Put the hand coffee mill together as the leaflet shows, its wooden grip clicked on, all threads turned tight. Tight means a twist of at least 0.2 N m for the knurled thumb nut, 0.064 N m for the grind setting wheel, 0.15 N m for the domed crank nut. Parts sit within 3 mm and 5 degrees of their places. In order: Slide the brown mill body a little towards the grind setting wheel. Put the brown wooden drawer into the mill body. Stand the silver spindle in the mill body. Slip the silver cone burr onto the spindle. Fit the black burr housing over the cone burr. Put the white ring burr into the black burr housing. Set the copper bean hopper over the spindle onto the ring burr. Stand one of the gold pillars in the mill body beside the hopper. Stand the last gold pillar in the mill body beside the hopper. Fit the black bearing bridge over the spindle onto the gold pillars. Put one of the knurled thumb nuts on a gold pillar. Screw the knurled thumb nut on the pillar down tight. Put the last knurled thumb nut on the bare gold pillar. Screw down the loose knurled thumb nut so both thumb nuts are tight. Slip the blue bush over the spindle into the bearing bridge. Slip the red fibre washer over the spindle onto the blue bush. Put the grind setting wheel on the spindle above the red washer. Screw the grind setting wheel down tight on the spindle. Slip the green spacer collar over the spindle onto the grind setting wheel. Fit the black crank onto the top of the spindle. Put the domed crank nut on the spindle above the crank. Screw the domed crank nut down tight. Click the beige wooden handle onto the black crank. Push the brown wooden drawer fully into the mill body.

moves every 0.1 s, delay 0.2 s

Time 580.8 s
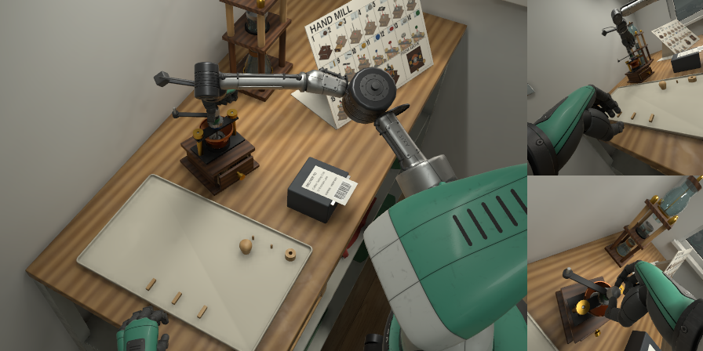C551 R468740493499600500530500595011t518528607i518563608m507544565r490541557l478541552e545700461 L447759364514584553521550416016t515468624i521438625m504438625r487437622l472435609e500755263

R500501499500508500500t500499500i500501500m500500501r500500501l500500501
Rt500498500i500501500l500500501
Rt500497500i500501500
R500500499t500497500i500502500
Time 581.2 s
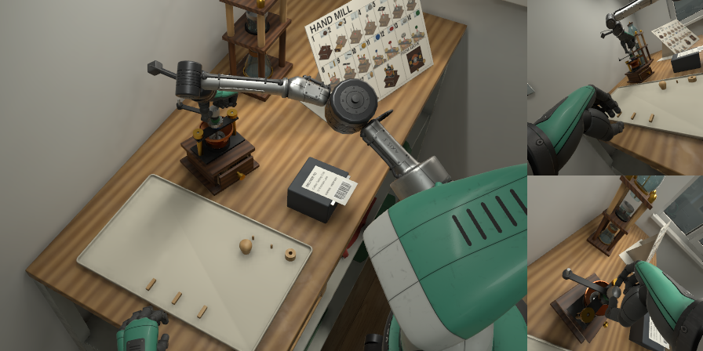C551 R468740493499600501548500588013t517527607i518565609m506544565r490541558l478541553e540700457 L447759364514584553521550416016t515468624i521438625m504438625r487437622l472435609e500755263

Rt499495500i499506499m500500501r500500501l501499501
Rt500498500i499506499m500499505r500499503l501499504
Ri499504499m500500506r500498503
Ri500501500m500500506r500498503l500499504
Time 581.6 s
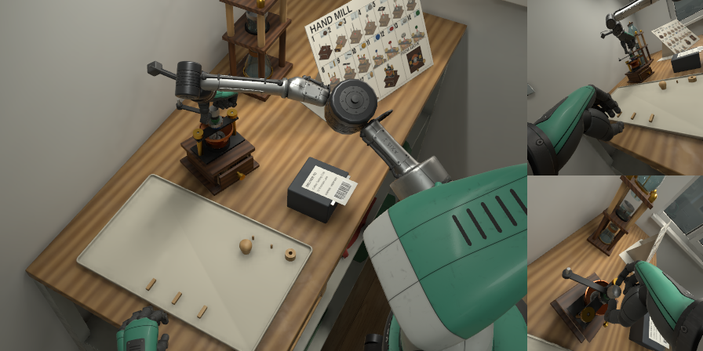C551 R468740492499600500548500588020t517522607i517570608m506544567r490541560l479540554e540700457 L447759364514584553521550416016t515468624i521438625m504438625r487437622l472435609e500755263

R501499500500498500500t500500499i500499500m500500504r500500502
R500498501500487499500m500500503r500500502l500500502
R500496502500474499500r500500502
R501497502500460500500r500500502l501500501e538495526
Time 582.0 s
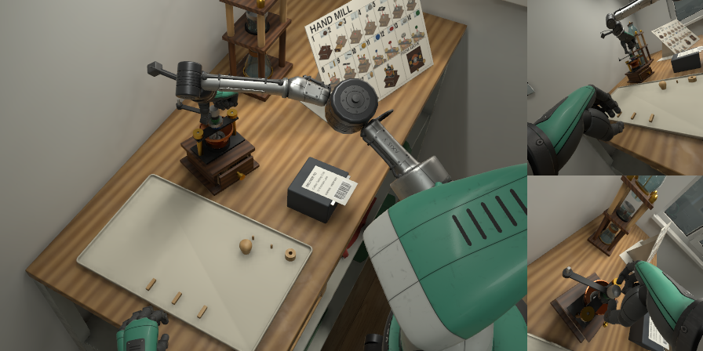C551 R468740492500600500542500591019t517523606i517571608m506543573r490539563l478539558e541700458 L447759364514584553521550416016t515468624i521438625m504438625r487437622l472435609e500755263

R501498502500450500500
R501499501500446500500r500501501
R500500501500445500500r500501501e544514526
R500500501500444500500
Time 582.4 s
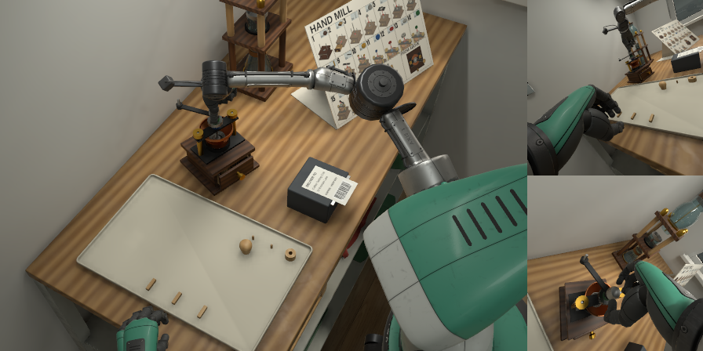C551 R468739493500600500478500598019t517523606i517571608m506544574r490539565l479539559e558700469 L447759364514584553521550416016t515468624i521438625m504438625r487437622l472435609e500755263

R500500501500444499500
R500500501500445500500
R499501501500445500500e511514507
R499500501500445500500
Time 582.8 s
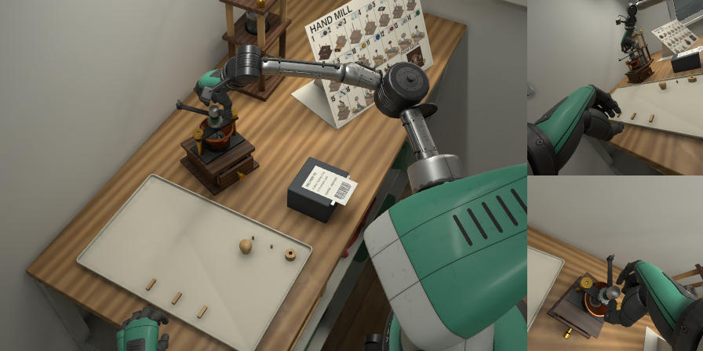C551 R467739493501600500411501545019t517523606i517571608m506544574r490540566l479539559e571708476 L447759364514584553521550416016t515468624i521438625m504438625r487437622l472435609e500755263

R499500500499444500500
R499500499499444500500
R499501499499446500500
R499501498500453500500
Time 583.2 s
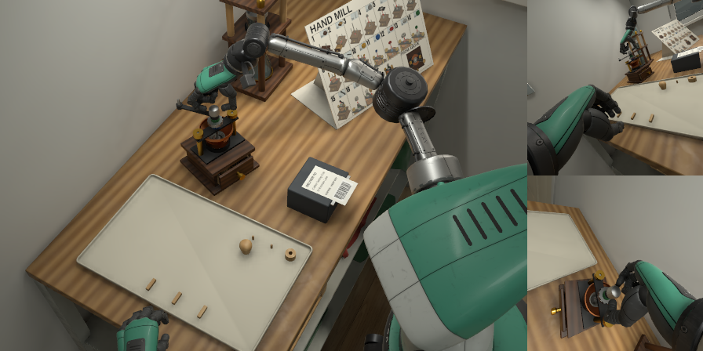C551 R467739493501600500402501478019t517523606i517571608m506544574r490540566l479539559e566711475 L447759364514584553521550416016t515468624i521438625m504438625r487437622l472435609e500755263

R499501498500463500500t500502500i500497500
R500500498500478500500t500505500i500495500
hold
Ri500495500
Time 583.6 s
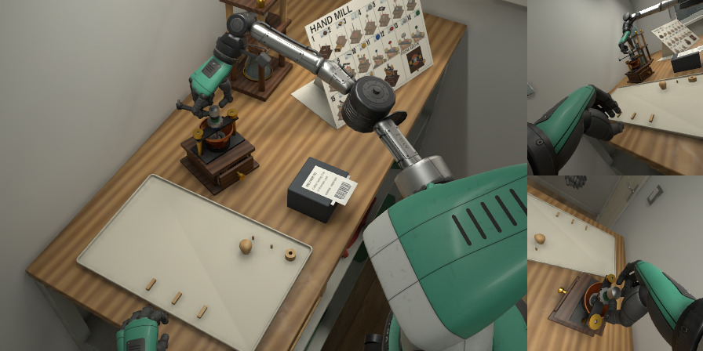C551 R467739492500600500427500431015t517526606i517567608m506544574r490540566l479539559e549711468 L447759364514584553521550416016t515468624i521438625m504438625r487437622l472435609e500755263

Rt500497500i501495500
Ri501495500
Rt500501499i500499499
Rt500505499i500497498m500500498r500501498l500500498
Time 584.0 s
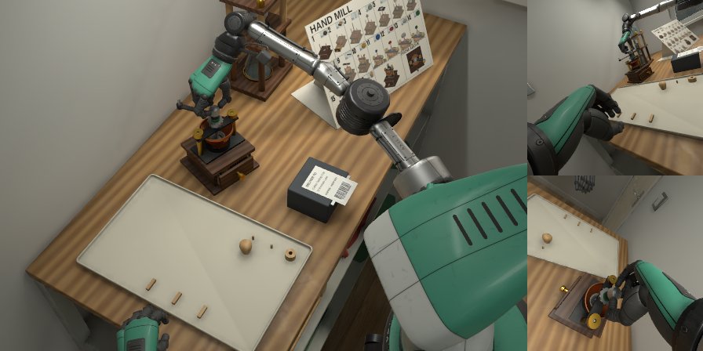C551 R467739493500600500427500431014t517524606i518563608m507544574r490540566l479539559e548711468 L447759364514584553521550416016t515468624i521438625m504438625r487437622l472435609e500755263

Rt500507498i500497497m500500497r500500497
Rt500503499i500497498m500500497l501500497
R500500501500502500500i501496498m500500497r500500497
R500501501500512500500t500500499i501496499m500500497r500500497l501500498e520497510 Le500501500
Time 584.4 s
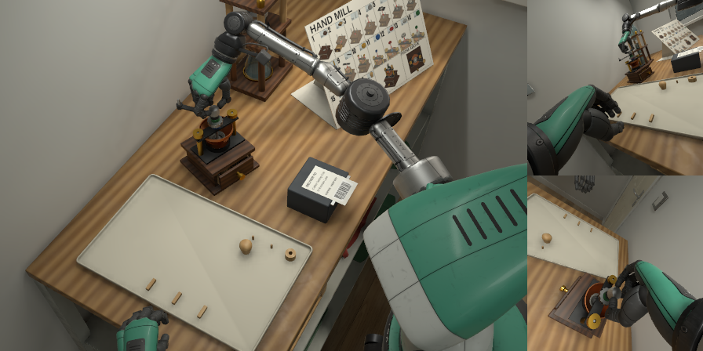C551 R467739493500600500427500431011t517528606i518564608m507544571r491540563l479539557e548711468 L447759364514584553521550416016t515468624i521438625m504438625r487437622l472435609e500755263

R500502501500525500500m500500497l500500498
R501502502500538501500i500497499m500500497r499500497l500500498
R501501502500547501500t500502500i500497499m500500497
R501500502500551501500t500503499i500496498m500500497l500501498
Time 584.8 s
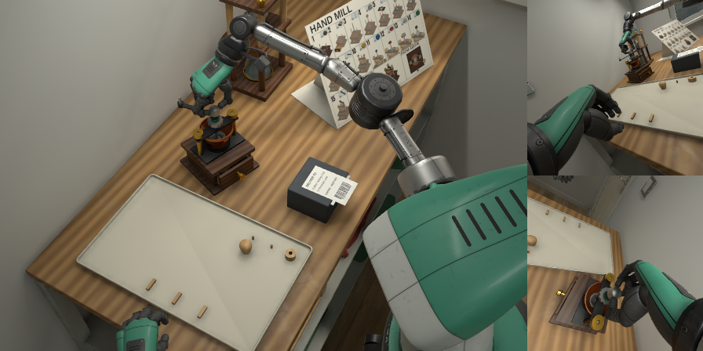C551 R467740493501600500410501457012t517527606i518564607m507544568r490540560l479539554e560711473 L447759364514584553521550416016t515468624i521438625m504438625r487437622l472435609e500756263

R501500501500550501500t501503499i501495498m500500497r500501498e525496506
R500500500500544501500t501503498i501494497m500501498
R500500500500535501500t500503499i501495498
R500500501500520501500t499501499i500498499m500500501r500500501
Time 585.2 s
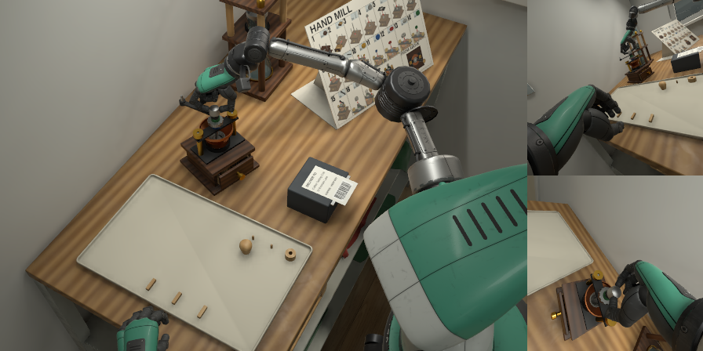C551 R467740493500600500404500529011t517528606i518564607m507544564r490541558l479540552e572710476 L447759364514584553521550416016t515468624i521438625m504438625r487437622l472435609e500755263

Rt499499500i500501500r500499501l500500501
Rt500498500
Rt500497500i500502500
Rt500497500i500503500
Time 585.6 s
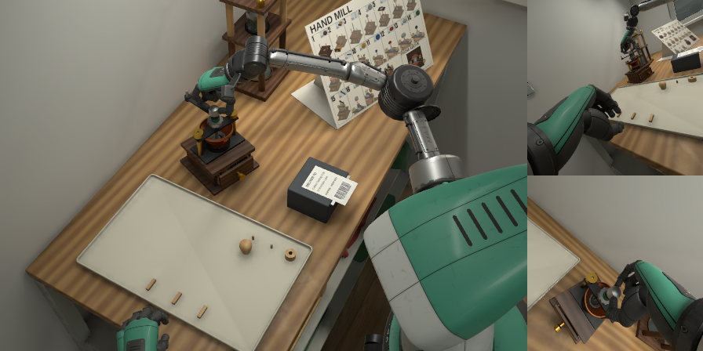C551 R467740493500600500408500540013t517527606i518565607m507544565r490540559l478540553e572709476 L447759364514584553521550416016t515468624i521438625m504438625r487437622l472435609e500756263

Rt499496500i499504500
Rt499498500m500499503r500500502l500500502
R501499499500499500500t500499500i499502500m500500506r500500503l500499504
R500498499500490500500i500501500m500500506r500500503
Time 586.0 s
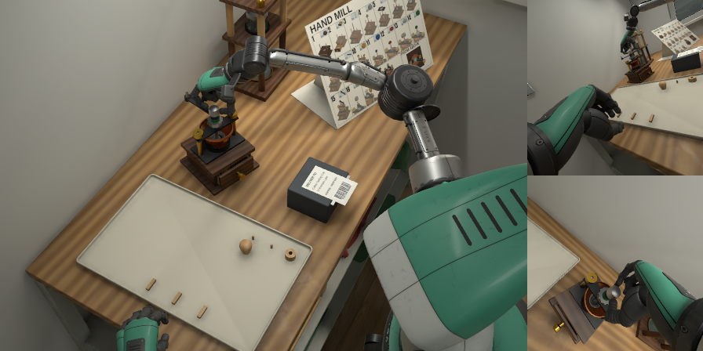C551 R467740493500600500408500540018t516523606i517569607m507544566r490540559l478540554e572709476 L447759364514584553521550416016t515468624i521438625m504438625r487437622l472435609e500756263

R500497500500478500500m500500505l501499504
R500498500500466499500m500500504r500500502e494502499
R500499500500458499500r500500502
R499500499500454500500r500500502l500500501
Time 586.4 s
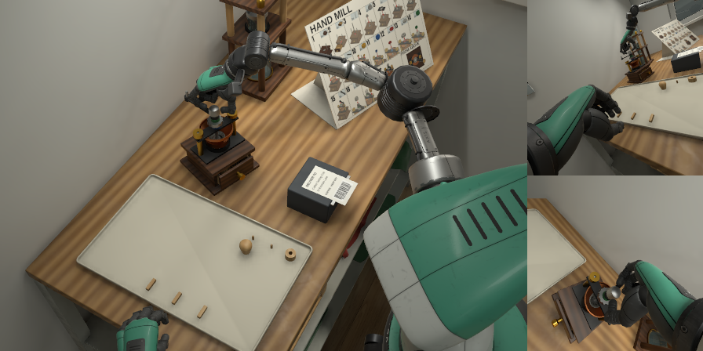C551 R467740493501600500400501506019t516523606i517570607m507543573r490539563l479539559e571710476 L447759364514584553521550416016t515468624i521438625m504438625r487437622l472435609e500756263

R499500499500455500500r500500502
R499501498500461500500
R500500498500469500500
R500500499500482500500r500501501
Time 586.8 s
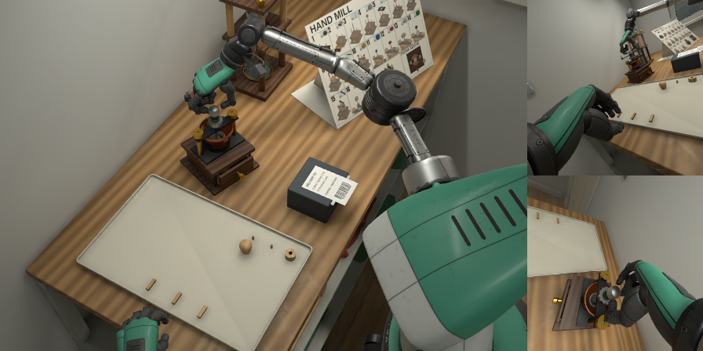C551 R467739493500600500414500450019t516523606i517570607m507544574r490539565l479539559e560711473 L447759364514584553521550416016t515468624i521438625m504438625r487437622l472435609e500756263

R501499500500493500500
hold
hold
R500500500t500503500i500497500
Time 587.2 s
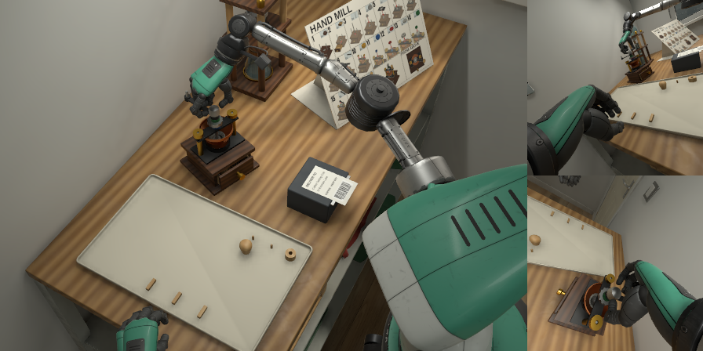C551 R467739493500600500420500441019t516523606i517570607m507544574r490540566l479539559e554711471 L447759364514584553521550416016t515468624i521438625m504438625r487437622l472435609e500756263

Rt501505500i501495500
R499500501
Ri501495500
Rt500501500i500495500
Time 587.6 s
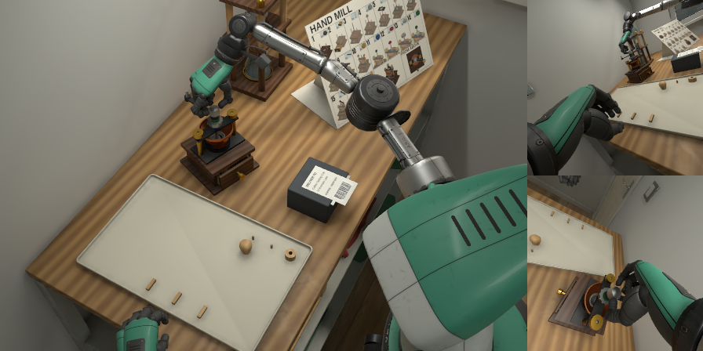C551 R467739493500600500419500441012t517527606i518565607m507544574r490540566l479539559e554711471 L447759364514584553521550416016t515468624i521438625m504438625r487437622l472435609e500756263

Rt500497500i499500500
R500503500t501509496i502491495m500500499r500500499l500500499
R500506500t502521491i504482489m500500497r500500497l501500497
R501507500500501500500t503528486i505476484
R500510501500506499500m500500497r500500497l501501497
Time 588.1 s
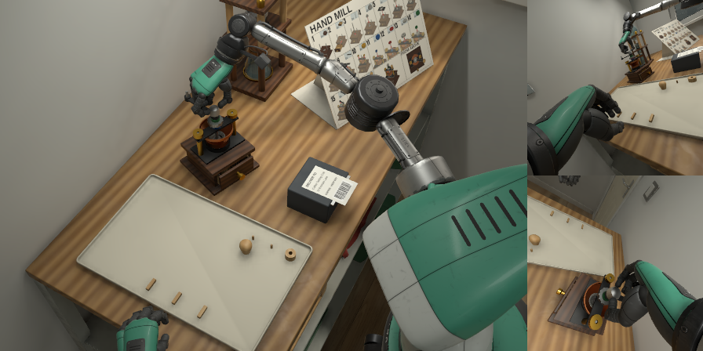C551 R467740493500600500419500441011t518527606i518563607m507544574r490540565l478539559e554712471 L447759364514584553521550416016t515468624i521438625m504438625r487437622l472435609e500756263

R499513502500512499500t504528484i506474482m500500497r500500497l501500498
R499515502500515499500m500500497l500500498
R500517502500516499500m500500497r500500497l500500498
R499518502500516499500
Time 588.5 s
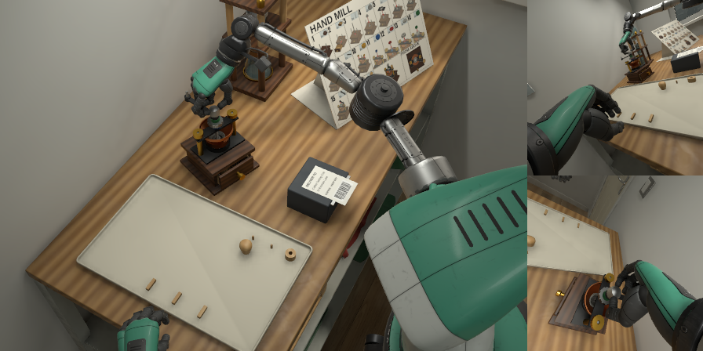C551 R467740493499600500412499452011t517528606i518565607m507544569r491540561l479539555e559712473 L448759364514583553521550416016t515468624i521438625m504438625r487437622l472435609e500756263

R499518502500517499500t504527485m500500497r500500497l500501498
R499516501500517499500
R499514501500516499500i506473483m500500497r499501498l500501498
R499515501500516499500
